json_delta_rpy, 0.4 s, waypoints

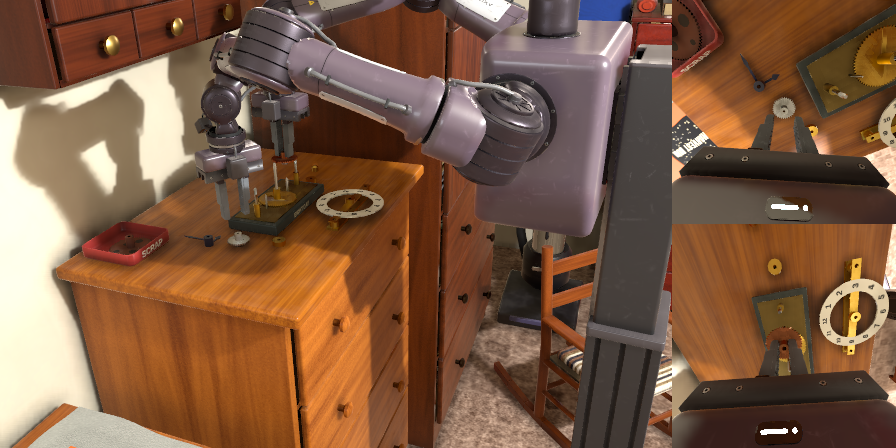R 595 -85 119, 0 0 -100, -100 1 0, 13. L 574 129 76, 0 -1 -100, -50 -86 1, 28. Base. Camera -125 1020 574, 43 -79 -43, -89 -46 -4

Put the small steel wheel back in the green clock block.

{"right": {"position": {"x": -1.2, "y": 1.4, "z": -25.8}, "rotation": {"roll": 0.2, "pitch": 0.0, "yaw": 0.0}, "grip": 0.00}, "left": {"position": {"x": -0.1, "y": 0.6, "z": -9.6}, "rotation": {"roll": 0.5, "pitch": 0.2, "yaw": -0.4}}, "base": {"forward": 0.0, "left": 0.1, "turn_left": 0.0}}
